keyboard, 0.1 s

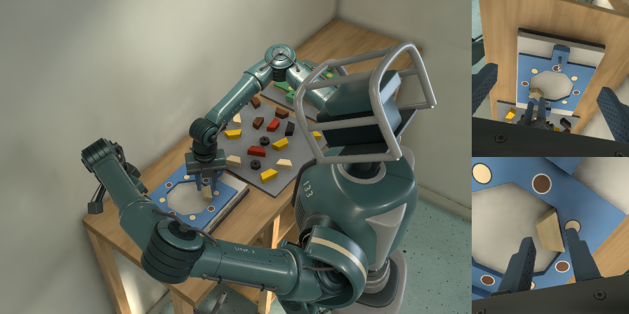R -83 1050 955, 0 100 -1, 99 0 17, 35. L -238 884 747, 17 96 23, -80 0 60, 110. Base. Camera 1139, 0 70 71, 100 0 0

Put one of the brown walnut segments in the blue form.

R> d4 r14 w11 e1
